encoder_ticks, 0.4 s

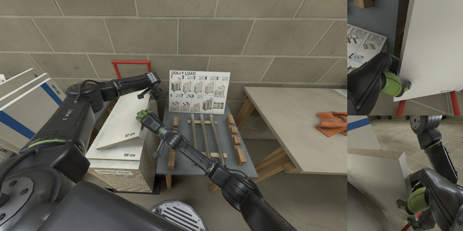R joints 42 -11 -74 63 14 15 0, 433 341 166, 47 79 -40, -17 52 84, 27, tips 17 25 124, 22 68 125, 5 67 125, -13 67 121, -28 67 109. L joints 84 42 -94 67 56 -65 -70, 654 420 166, 46 79 -40, -16 52 84, 13, tips 14 -34 124, 25 -61 126, 4 -62 127, -12 -63 122, -28 -55 109. Torso joints 362. Base. Head 21 46. Camera 100 33 632, 65 24 -72, 35 -94 0
2523,1927,1208,2769,2209,2216,2054,27,17,25,124,22,68,125,5,67,125,-13,67,121,-28,67,109,3001,2525,973,2808,2690,1308,1255,13,14,-34,124,25,-61,126,4,-62,127,-12,-63,122,-28,-55,109,362,0,0,2048,2283,2569

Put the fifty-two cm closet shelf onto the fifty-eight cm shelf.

2493,2107,1212,3052,2307,2094,1957,56,15,11,124,21,82,125,4,82,126,-13,83,121,-27,84,109,2959,2475,959,2758,2659,1332,1283,0,16,-61,112,20,-36,115,5,-50,121,-11,-52,117,-28,-56,109,361,0,0,2048,2283,2569
